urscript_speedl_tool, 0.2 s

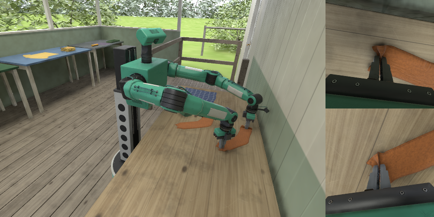R 367 679 833, 1 100 1, 97 -1 25, 4. L 601 678 1044, 0 100 0, -35 0 -94, 4. Base. Camera 1493, 1 47 88, 100 -3 0

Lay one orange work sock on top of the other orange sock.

speedl(in_tool([0.000, 0.000, 0.000, 0.00, 0.00, 0.00]), a=5) # right
rq_move(242) # right
speedl(in_tool([0.000, 0.000, 0.000, 0.00, 0.00, 0.00]), a=5) # left
rq_move(242) # left
set_base([0.000, 0.000, 0.00])
